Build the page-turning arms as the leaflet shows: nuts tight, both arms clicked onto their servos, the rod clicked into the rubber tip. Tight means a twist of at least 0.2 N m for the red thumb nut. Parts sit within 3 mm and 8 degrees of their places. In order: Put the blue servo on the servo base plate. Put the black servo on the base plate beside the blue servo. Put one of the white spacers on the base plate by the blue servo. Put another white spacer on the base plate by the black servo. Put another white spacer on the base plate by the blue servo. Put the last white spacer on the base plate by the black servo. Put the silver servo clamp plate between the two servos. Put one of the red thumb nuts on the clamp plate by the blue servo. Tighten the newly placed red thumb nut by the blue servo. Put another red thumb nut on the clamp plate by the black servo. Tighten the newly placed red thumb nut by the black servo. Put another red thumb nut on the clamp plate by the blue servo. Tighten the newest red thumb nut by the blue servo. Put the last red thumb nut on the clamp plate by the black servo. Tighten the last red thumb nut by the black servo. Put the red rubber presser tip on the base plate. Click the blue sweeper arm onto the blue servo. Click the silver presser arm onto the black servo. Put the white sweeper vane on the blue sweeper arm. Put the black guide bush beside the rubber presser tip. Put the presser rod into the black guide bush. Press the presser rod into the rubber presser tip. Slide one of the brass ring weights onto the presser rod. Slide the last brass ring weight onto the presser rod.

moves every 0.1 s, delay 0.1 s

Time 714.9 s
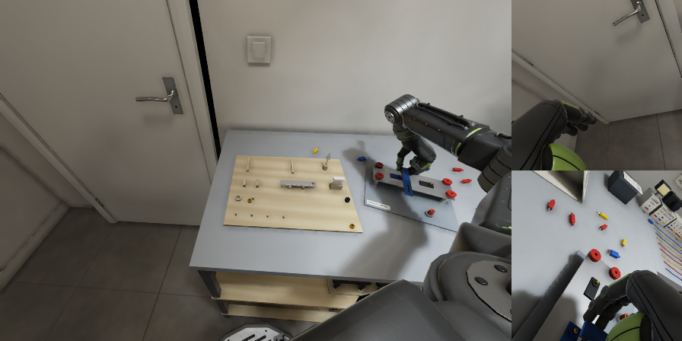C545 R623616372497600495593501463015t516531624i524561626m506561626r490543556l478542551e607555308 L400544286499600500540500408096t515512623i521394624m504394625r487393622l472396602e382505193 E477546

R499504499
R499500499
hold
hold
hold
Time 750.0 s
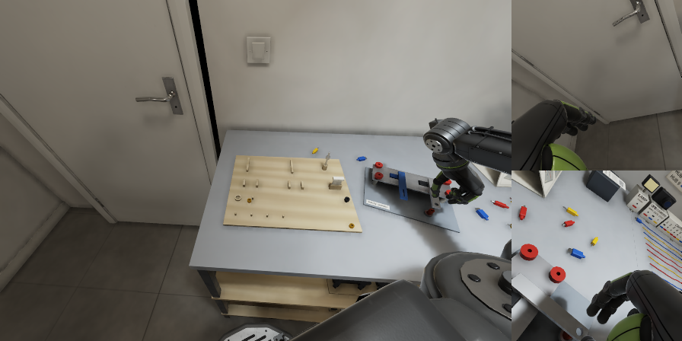C545 R630613343500600500596500472024t516531623i524570625m506570625r490541566l479539560e622543280 L400543286499600500540500408096t515512623i521394624m504394625r487393622l472396602e382505193 E477546

R467498506500481500500
R467498506500481500500
R467498506500481500500
R467498506500481500500
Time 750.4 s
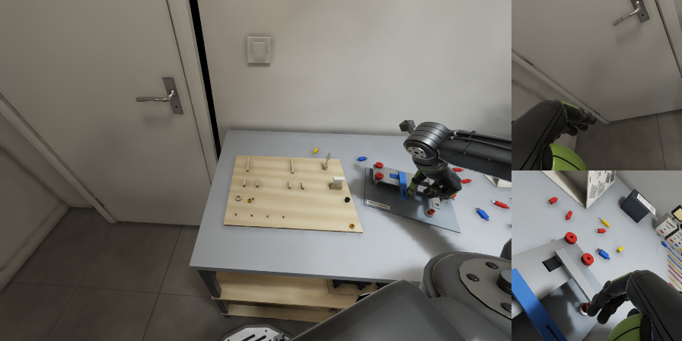C545 R616612346500600500600500501031t515524625i524570625m506570625r490541566l479539560e622542280 L400544286499600500540500408096t515512623i521394624m504394625r487393622l472396602e382505193 E477546

R467498506500481500500
R467498506500481501500
R467498506500481501500
R467497505500482500500
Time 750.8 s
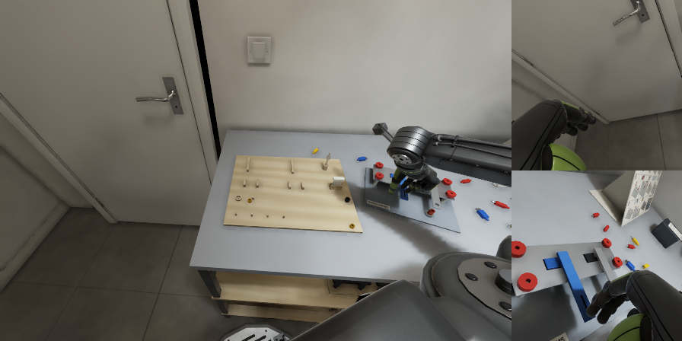C545 R602611348500600500596500529031t515524625i524570625m506570625r490541566l479539560e622543282 L400544286499600500540500408096t515512623i521394624m504394625r487393622l472396602e382505193 E477546

R467497505500481500500
R467498506500481500500
R467498506500481500500
R467498506500481500500
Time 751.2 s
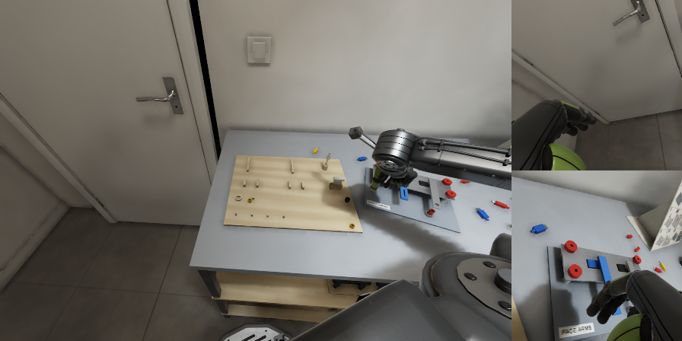C545 R586611351501600500581499558031t515524625i524570625m506570625r490541566l479539560e620545287 L400544286499600500540500408096t515512623i521394624m504394625r487393622l472396602e382505193 E477546

R467498506500482501500
R467498506500482501500
R468498505500481500500
R468498505500481500500
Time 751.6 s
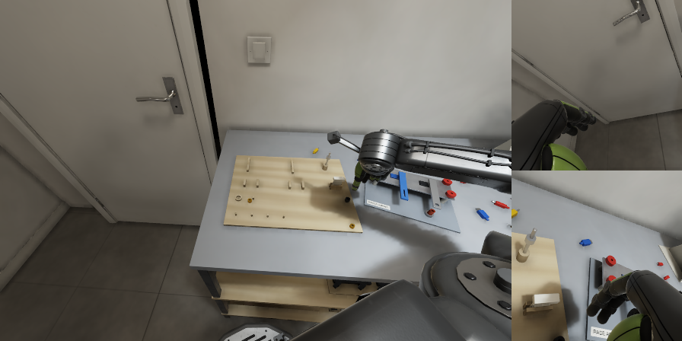C545 R573610354500600500565500576031t515524625i524570625m506570625r490541566l479539560e619547291 L400544286499600500540500408096t515512623i521394624m504394625r487393622l472396602e382505193 E477546

R467498505500481500500
R467498506500481500500
R468498506500481501500
R468498506501481501500
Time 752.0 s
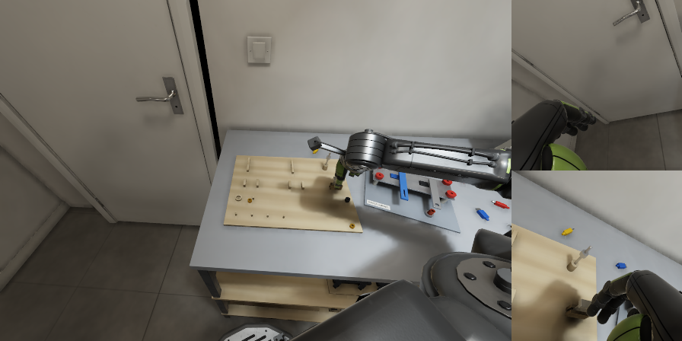C545 R559610356501600500540500592031t515524625i524570625m506570625r490541566l479539560e616550296 L400544286499600500540500408096t515512623i521394624m504394625r487393622l472396602e382505193 E477546

R468497506501481500500
R468497505500481500500e490504515
R467498505500482501500e490501515
R467498506500482501500e489503515
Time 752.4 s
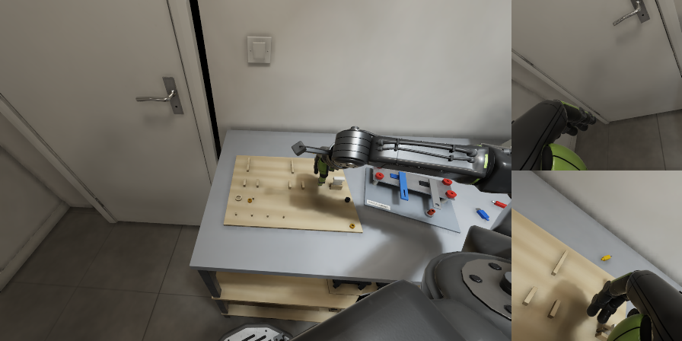C545 R545609359501600500512500599031t515524625i524570625m506570625r490541566l479539560e612553302 L400544286499600500540500408096t515512623i521394624m504394625r487393622l472396602e382505193 E477546

R468498505500481500500
R470498505500482500500
R482498503500489501500
R494499500
